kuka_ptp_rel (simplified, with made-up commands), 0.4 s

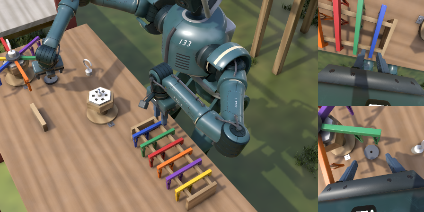R joints 113 30 -127 79 -84 95 -39, 525 -311 853, -9 -51 -86, -98 17 0, 82. L joints 93 52 -77 136 103 -100 85, 300 168 887, 0 1 -100, -1 -100 -1, 32. Torso joints 251. Base. Camera 809 874 1892, -39 -55 -74, -82 57 1

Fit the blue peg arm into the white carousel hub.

R: PTP_REL {A1 -2.01, A2 2.63, A3 -0.74, A4 1.21, A5 -2.61, A6 -2.26, A7 0.02}
L: PTP_REL {A1 -1.42, A2 -0.20, A3 -1.01, A4 0.56, A5 -2.09, A6 0.92, A7 -0.36}
